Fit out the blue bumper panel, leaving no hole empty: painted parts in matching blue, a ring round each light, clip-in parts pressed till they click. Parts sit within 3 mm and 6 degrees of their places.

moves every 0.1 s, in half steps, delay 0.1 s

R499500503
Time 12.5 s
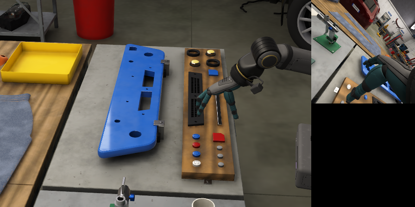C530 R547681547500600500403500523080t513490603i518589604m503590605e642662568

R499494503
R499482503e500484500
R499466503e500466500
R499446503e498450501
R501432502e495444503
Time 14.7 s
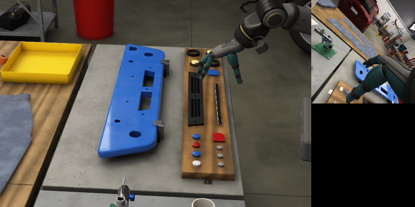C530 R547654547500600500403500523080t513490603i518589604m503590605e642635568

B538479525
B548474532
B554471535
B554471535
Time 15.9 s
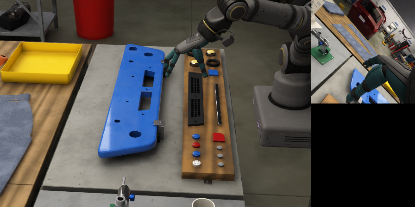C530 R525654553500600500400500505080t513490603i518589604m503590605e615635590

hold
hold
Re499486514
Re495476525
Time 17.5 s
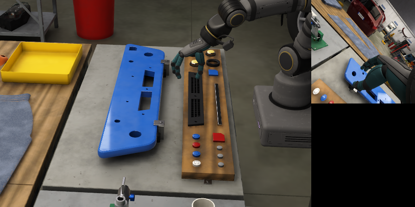C530 R530670583499600500400499505051t513510605i517573606m503575605e630621611

R519576635i500501500
R519574635
R519574635
R519574635
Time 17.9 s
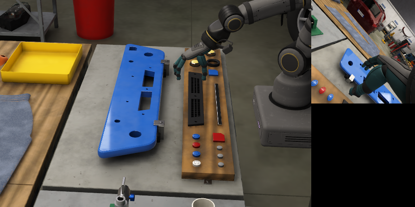C530 R533682604500600500400500505064t513501605i518578605m503578605e635619618

R519574635500502500500
R520574632
R520574632
R520572632
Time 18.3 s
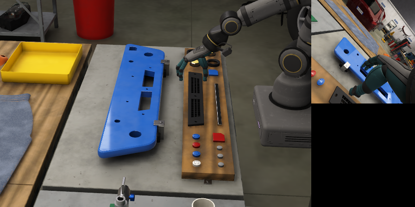C530 R536694625500600499400500505064t513501605i518577605m503578605e634617624

R519574635
R519574635
R519576635
R520580632
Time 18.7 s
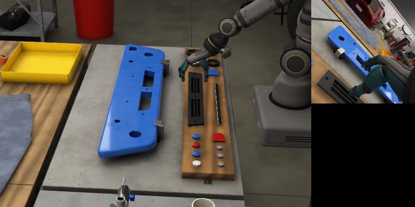C530 R539705645500600499400500505064t513501605i518577605m503578605e629615634

R521584629
R519588617
R512586600e388518523
R507580573
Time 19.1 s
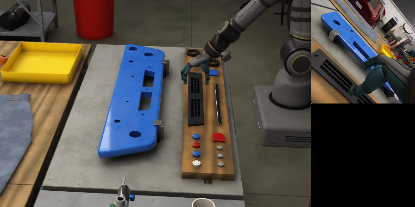C530 R542719664501600498400501505064t513501605i518577605m503578605e616615641

R505568547
R501550524
hold
hold
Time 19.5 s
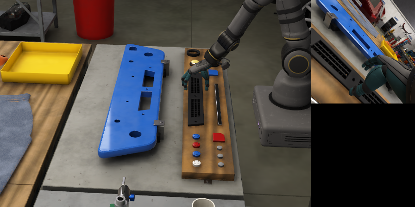C530 R543730674500600499400500505064t513501605i518577605m503578605e601619645

hold
hold
hold
R499508498
R501518497501500502500
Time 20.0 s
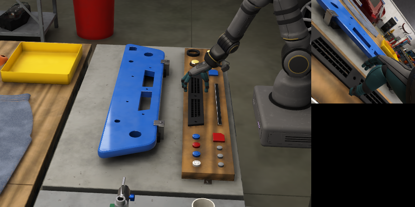C530 R543732674500600500400500506064t513501605i518577605m503578605e600619645

R501532497
R501540497
R500536500
R500526500
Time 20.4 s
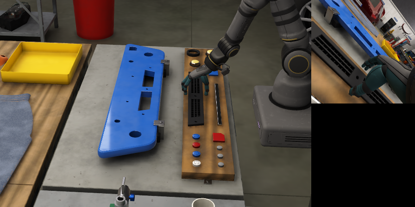C530 R543735673499600500400499505064t513501605i518577605m503578605e596621646

hold
hold
hold
hold
Rt500504500i500495500m500495500
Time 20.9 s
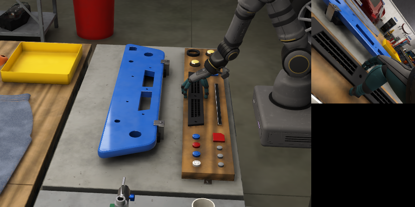C530 R543738673499600500400499506064t513501605i518577605m503578605e593622646

hold
Ri500495500
Rt500505500i500495500m500495500
R500506500t500506500i500495500m500495500
Ri500495500m500495500
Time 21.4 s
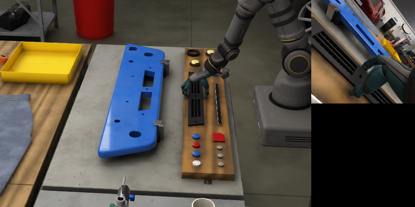C530 R543738673499600500400499506061t513501604i518573605m503575605e593622646

Rt500507500i500495500m500495500
Ri500499500m500495500
Rt500507500m500495500
Rt500502500m500500501
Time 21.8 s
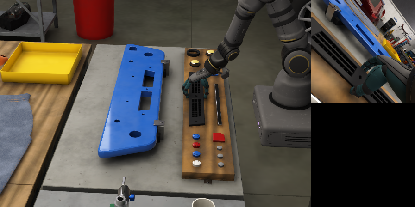C530 R543738673499600500400499505054t513503604i518571605m503570605e593622646

Rt500506500i500497500m500499500
Rt500511501i500494500m500497500
R500500500
R500492500t501512500i500494500
R498472501m500496500
R494444501
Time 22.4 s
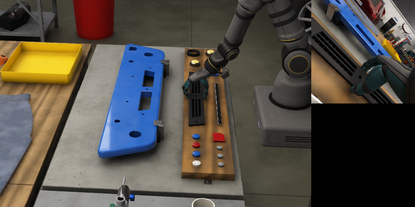C530 R543738673499600500400499505052t513505605i518570605m503570605e593622646

R472424503
R435418505
R396432510
R368456511
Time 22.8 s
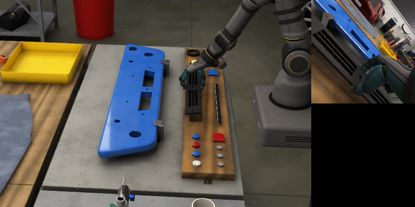C530 R540729673499600500400499505052t513506605i518570606m503570606e601619645

R353478513
R347492511499502498500
R354498510
R368502507t499509500i500493500
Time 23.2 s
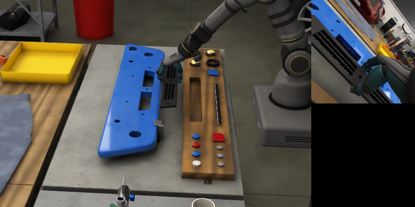C530 R516723676500600500400500506052t513506605i518570606m503570606e592623644

R395506506
R425512504
R454512502
hold
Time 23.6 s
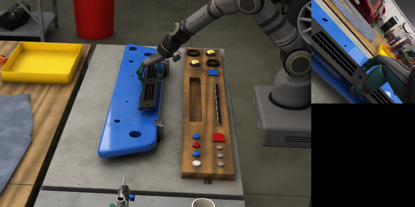C530 R499724676501600500400501506052t512505605i518569606m503570606e579631643

hold
R498500501
hold
hold
